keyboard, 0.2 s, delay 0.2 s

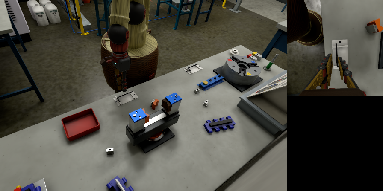R -63 629 637, 5 100 -8, 53 -10 -84, 18. Camera 692, 5 73 68, 100 -7 0

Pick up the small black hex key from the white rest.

> d2 f19 s5 q1
